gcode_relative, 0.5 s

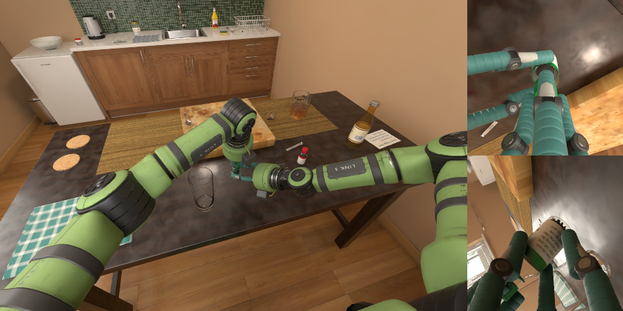R 544 -163 101, 72 51 -48, -22 -48 -85, 36. L 541 -150 152, 26 -7 -96, 19 98 -2, 20. Camera 129 -22 607, 69 -20 -69, -27 -96 0

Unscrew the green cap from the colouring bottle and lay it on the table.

T1 G91 G1 X-0.3 Y0.8 Z-0.9 A1.7 B-0.7 C-6.8 S31.4
T2 G91 G1 X0.0 Y-0.1 Z0.0 A-11.1 B9.6 C53.4 S12.1
